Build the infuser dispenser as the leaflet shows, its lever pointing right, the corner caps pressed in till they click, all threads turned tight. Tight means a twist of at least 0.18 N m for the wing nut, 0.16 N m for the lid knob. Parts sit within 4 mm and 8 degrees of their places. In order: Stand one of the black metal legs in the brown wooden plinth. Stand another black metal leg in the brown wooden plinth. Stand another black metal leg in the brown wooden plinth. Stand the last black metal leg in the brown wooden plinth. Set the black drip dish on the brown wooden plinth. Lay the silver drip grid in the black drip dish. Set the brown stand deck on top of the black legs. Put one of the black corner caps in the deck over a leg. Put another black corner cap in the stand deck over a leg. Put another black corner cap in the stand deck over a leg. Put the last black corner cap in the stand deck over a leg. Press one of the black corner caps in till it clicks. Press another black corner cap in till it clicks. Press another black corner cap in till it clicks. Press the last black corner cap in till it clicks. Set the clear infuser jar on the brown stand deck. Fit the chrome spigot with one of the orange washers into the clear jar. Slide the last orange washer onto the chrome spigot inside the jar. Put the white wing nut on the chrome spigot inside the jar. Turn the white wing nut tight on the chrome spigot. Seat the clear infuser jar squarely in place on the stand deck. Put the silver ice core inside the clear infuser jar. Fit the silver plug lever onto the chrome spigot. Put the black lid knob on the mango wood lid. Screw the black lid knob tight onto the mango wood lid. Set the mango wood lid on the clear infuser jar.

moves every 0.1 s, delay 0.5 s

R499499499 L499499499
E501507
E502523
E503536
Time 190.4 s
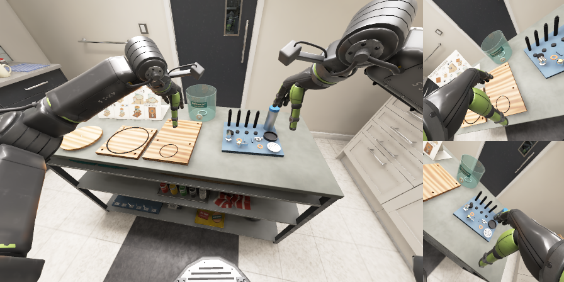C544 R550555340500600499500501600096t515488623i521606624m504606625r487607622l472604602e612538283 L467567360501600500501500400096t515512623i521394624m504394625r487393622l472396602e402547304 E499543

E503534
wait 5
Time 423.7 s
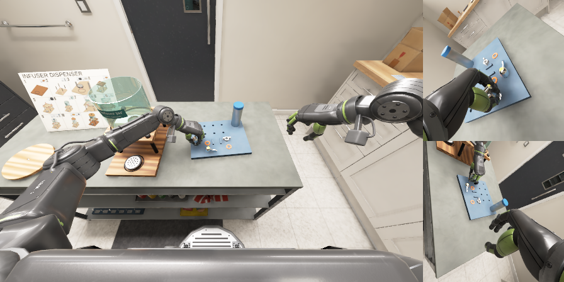C552 R570589329513598512430500571032t515523624i523570625m506571625r490540566l479539559e629547249 L478637361500600507402501479006t514465624i523446625m506441626r490457556l478458551e403584299 E500552

Lt499504500i500495501m502497500
Lt499506500i500493501m502495500
Lt500510500i501485501m501493499r500501504l500502504
Lt500506500i501484501m500494499l500501503
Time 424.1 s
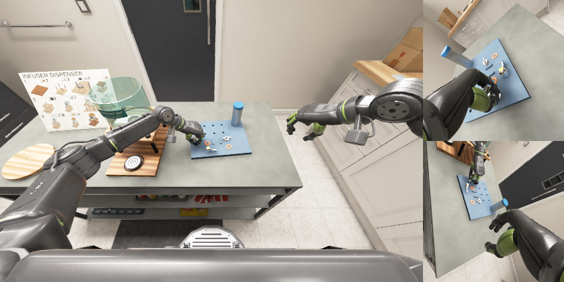C552 R570589330513598512430500571032t515523624i523570625m506571625r490540566l479539559e629547249 L477637361500600507402501479004t515464623i523448624m504441625r490457556l478458551e403584299 E500552

Lt501503500i501486500m500497499r500502507l501502506
Li500497500m499500500r500501503l501501503
Li500503500m500501500l500500502
L500499499500499500500r500500502l500500502
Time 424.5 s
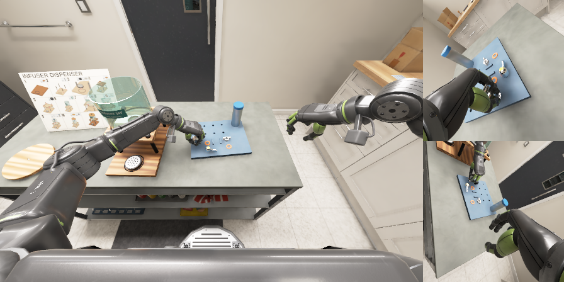C552 R570589330513598512430500571032t515523624i523570625m506571625r490540566l479539559e629547249 L477637361500600507402501479014t514469624i523444624m507436626r490457556l478458551e403584299 E500552

L499499500498497500500l501501503
L499499501497495500500l501501503
L499498501496494499500r500500502
L499498501496495499500r500500502
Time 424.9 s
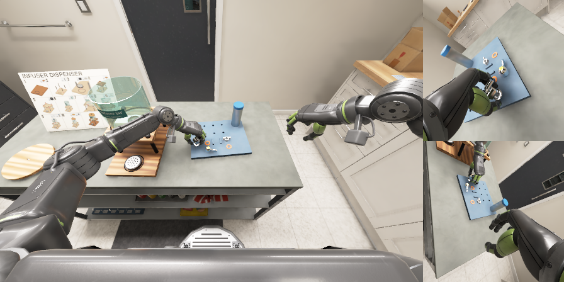C552 R570589329513598512430500571032t515523624i523570625m506571625r490540566l479539560e629547249 L477638361500600507402501479028t515474624i524430625m506432625r490459562l479461556e403584299 E500552

hold
L499499499
hold
hold
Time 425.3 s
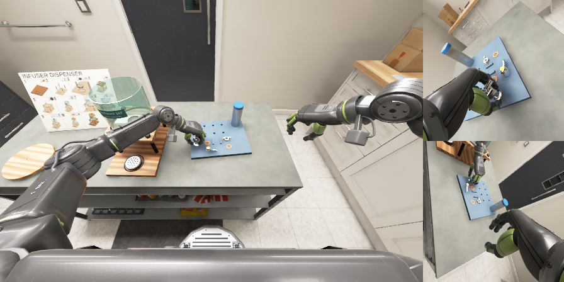C552 R570589329513598512430500571032t515523624i523570625m506571625r490540566l479539559e629547249 L477637361499600504404500474026t515474624i524433625m507433625r490459564l479461559e404584299 E500552

L499499499500499500500
hold
Lt500496500i500504500m500505500
hold
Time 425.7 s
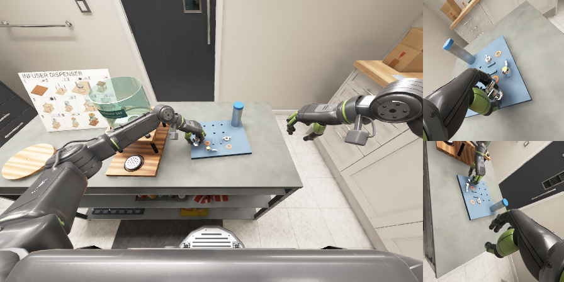C552 R570589329513598512430500571032t515523624i523570625m506571625r490540566l479539560e629547249 L477637361500600501405500470026t515474624i524433625m507433625r490459566l479461560e404584299 E500552

Lt500496500i500504500
Lt500499500i499500500m499500500
Lt501488497i499505499m499505498r500500499l500499499
Lt500499500i500499500m500501500r500500501l500499500
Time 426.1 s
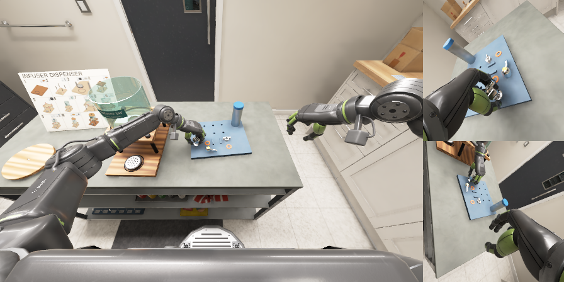C552 R570589329513598512430500571032t515523624i523570625m506571625r490540566l479539559e629547249 L477637361500600500405500469026t515474624i524433625m507433625r490459566l479461560e404584299 E500552

Lt501487496i499507498m500507498r500500499l500500499
Lt502478491i498512496m500511495r500500497l500500497
Lt502483493i499510497m499509496l501500497
L499499499t501489497i500506499m500506498r500500497
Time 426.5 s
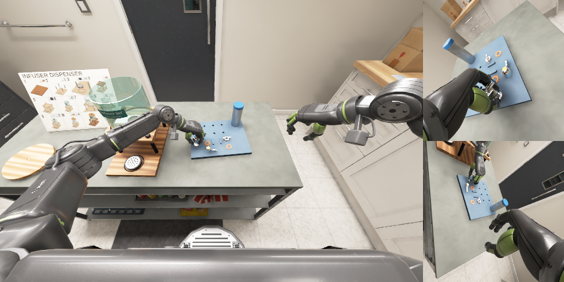C552 R570589329513598512430500571032t515523624i523570625m506571625r490540566l479539559e629547249 L477637361500600500405500469017t515469624i523437625m506437625r490459566l479461559e404584299 E500552

Lt500492497i500504499m500505498r500500497l501499498
L499499499500501500500t500494498i499503499m500504498l500500498
L499499499500502500500t500497499i499501500m500502499r500500497l500500498
L499498498500502500500t500499500i500499500m500501500r500500497l500500498
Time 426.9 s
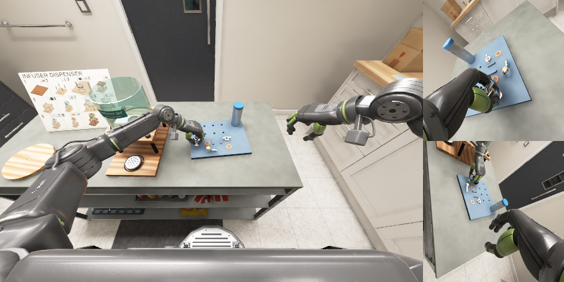C552 R570589329513598512430500571032t515523624i523570625m506571625r490540566l479539559e629547249 L477637361500600500405500469006t516462622i523441624m506441624r490459564l479461557e404584299 E500552

L500498498500503500500t500499500r500499498
L500498499501505500500t500501500m500500501l500499499
L500498499501508499500r499499501l500499501
L499499499500510500500t500499500i500501500m500501500
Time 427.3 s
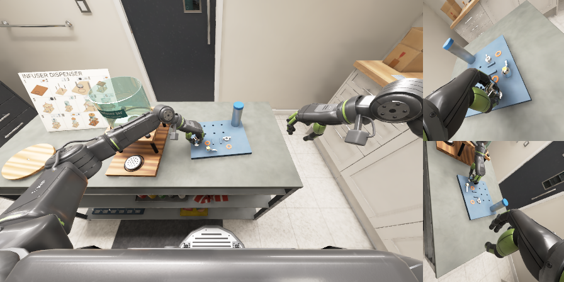C552 R570589329513598512430500571032t515523624i523570625m506571625r490540566l479539559e629547249 L477637361500600500404500470008t515464623i523441624m506441624r490460560l479460555e404584300 E500552

L499499499499511500500r500500502l500500502
L499499499500511500500
L499499499500511500500r500500501
L499499499500511500500
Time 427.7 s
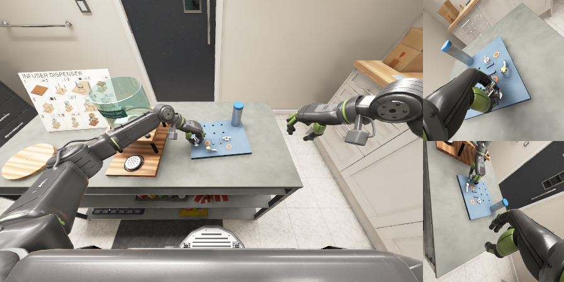C552 R570589329513598512430500571032t515523624i523570625m506571625r490540566l479539560e629547249 L477637361500600501403500476011t515466623i524439625m506440625r490459558l479460553e405584300 E500552

L499499499500511500500t500499500r500500501l501501501
L499499499500511500500t501500500
L499499499500510500500r500501502l501501502
L499499499500506500500t500501500
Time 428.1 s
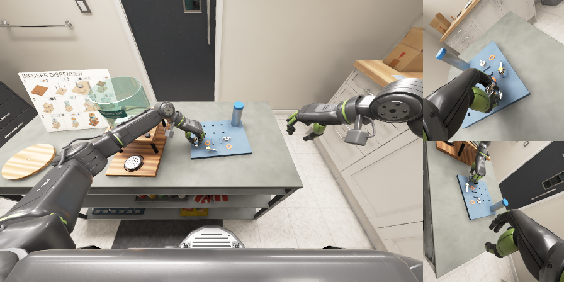C552 R570589329513598512430500571032t515523624i523570625m506571625r490540566l479539559e629547249 L477637361500600501400500492011t515466624i524440625m506440625r490459560l478459555e408584302 E500552

L499499499500501500500t499500500m500499500r500500502
L498499499500495500500m500499500l500500501
L499499499500490500500r500500501e491498497
L499499499500488500500
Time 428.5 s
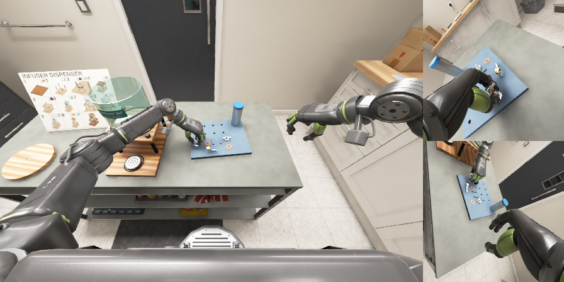C552 R570589329513598512430500571032t515523624i523570625m506571625r490540566l479539559e629547249 L477637361500600501401500510011t516466624i524440625m506440625r490459562l479460556e412583304 E500552

L499498499500489500500m500501500
L499499499500491500500r500500501
L500499499501493500500l500500501
hold
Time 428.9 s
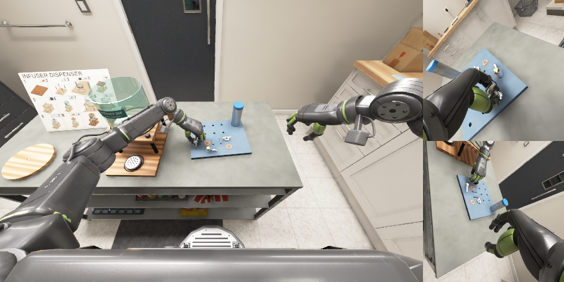C552 R570589329513598512430500571032t515523624i523570625m506571625r490540566l479539559e629548249 L477637361500600500400500507012t515467624i524440625m506440625r490459563l479461557e410583303 E500552

hold
hold
L499499498500503499500
L499499498500506499500
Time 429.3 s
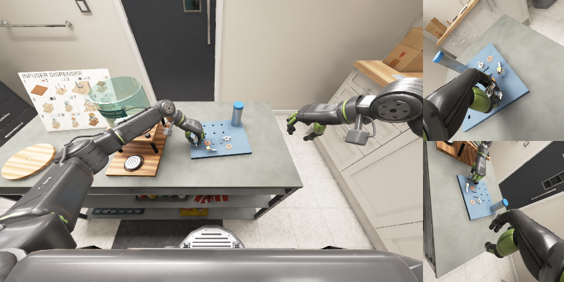C552 R570589329513598512430500571032t515523624i523570625m506571625r490540566l479539560e629547249 L477637361500600500400500492012t515467624i524440625m506440625r490459564l479461558e407583302 E500552

L499499499500508500500
L499498500500510500500
L499498500500512500500
L499498499500512500500
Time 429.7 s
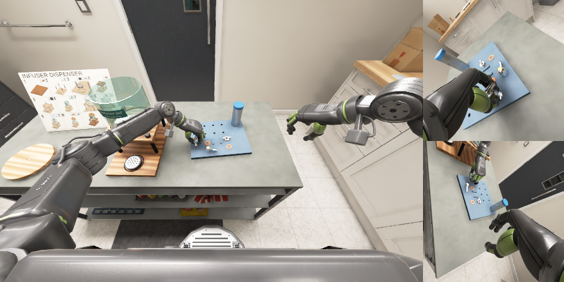C552 R570589329513598512430500571032t515523624i523570625m506571625r490540566l479539560e629547249 L477637361500600501400500491012t515467624i524440625m506440625r490459565l479461559e407583302 E500552

L499499499500511500500
L499498499500511500500
L499498499500510500500
L499499499500507500500
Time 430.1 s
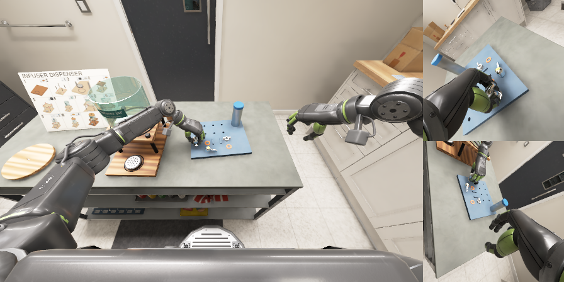C552 R570589329513598512430500571032t515523624i523570625m506571625r490540566l479539559e629547249 L477637361501600501400500504012t515467624i524440625m506440625r490459565l479461559e411583304 E500552

hold
L499499499500501500500
hold
hold
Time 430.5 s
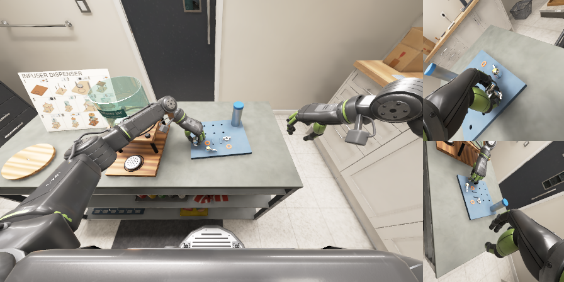C552 R570589329513598512430500571032t515523624i523570625m506571625r490540566l479539559e629547249 L477637361501600501402500521012t515467624i524440625m506440625r490459565l479461559e415582306 E500552

Lt501500500
Lt500499500
Lt500502500i500498500m500498500
Lt500503500i500497500m500497500
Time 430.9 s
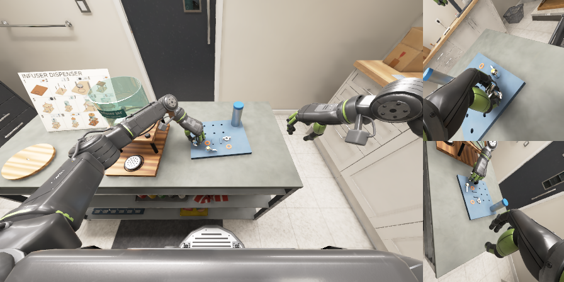C552 R570589329513598512430500571032t515523624i523570625m506571625r490540566l479539559e629547249 L477637361501600501403500525012t515467624i524440625m506440625r490459565l479461559e416582306 E500552

hold
Lm500497500
Lr500500501
Li500499500l500500501
